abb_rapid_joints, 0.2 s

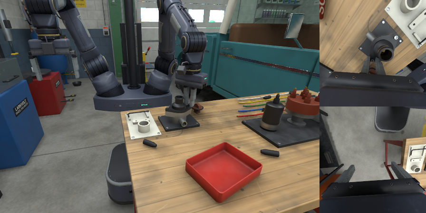R joints -18 14 -13 88 -17 80 0, 445 -243 1037, 0 0 -100, -16 99 0, 110. L joints -39 34 -51 94 7 60 127, 478 232 923, 0 0 -100, -69 -72 0, 15. Torso joints 447. Base. Camera 1081 47 1187, -91 10 -41, 11 99 0
T_ROB_R: MoveAbsJ [-18.5,14.5,-13.3,88.2,-17.1,80.2,-0.4], vmax, fine, tool0;
T_ROB_R: g_MoveTo 109.6;
T_ROB_L: MoveAbsJ [-38.6,34.2,-51.0,94.3,6.9,60.2,126.6], vmax, fine, tool0;
T_ROB_L: g_MoveTo 15.2;
Set_torso [447.2];
Set_base [0.0,0.0,0.0];

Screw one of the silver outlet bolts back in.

T_ROB_L: MoveAbsJ [-38.7,34.3,-51.4,94.3,7.1,60.3,127.7], vmax, fine, tool0;
T_ROB_L: g_MoveTo 0.2;
Set_base [0.1,0.0,0.0];
